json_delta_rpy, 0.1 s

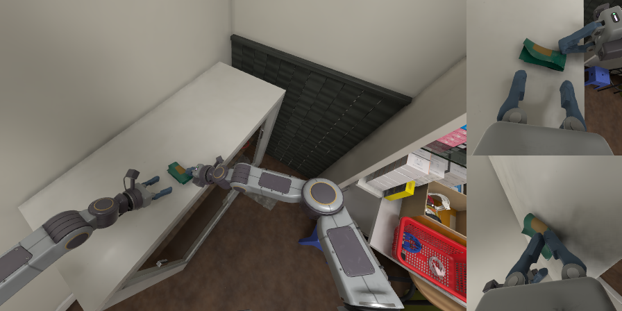R 489 138 946, 41 75 -52, -24 -46 -86, 0. L 437 232 969, 58 -54 -61, -67 -74 0, 55. Base. Head -6 60. Camera 226 -7 1512, 49 -5 -87, -10 -99 0

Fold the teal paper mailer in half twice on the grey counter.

{"right": {"position": {"x": 4.4, "y": 5.7, "z": 1.4}}}
